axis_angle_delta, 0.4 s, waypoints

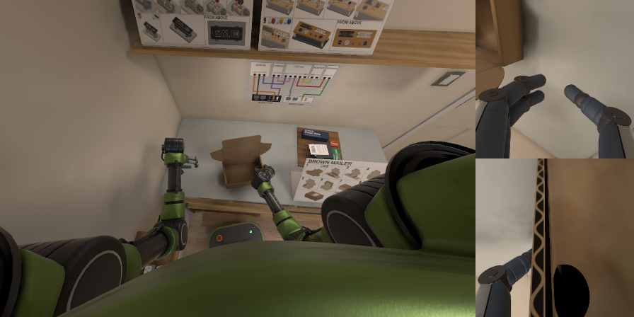R 485 -236 28, 62 3 -79, -5 100 0, 18, tips 0 -18 144, 12 18 145, -12 17 145. L 516 171 158, 8 -37 -92, -2 93 -37, 23, tips 0 21 146, 12 -19 146, -12 -20 147. Base. Camera 96 -12 965, 46 -8 -89, -18 -98 0

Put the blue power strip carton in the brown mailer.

right position: 0.0 0.0 -0.1; gripper: 3.5; thumb: 0.0 -0.9 0.1; index: 0.0 0.7 0.1; middle: 0.0 0.8 0.1
left position: 0.0 0.0 0.0; gripper: 2.4; thumb: 0.0 0.0 0.0; index: 0.0 0.0 0.0; middle: 0.0 0.0 0.0
base: 0.0 0.0 0.0
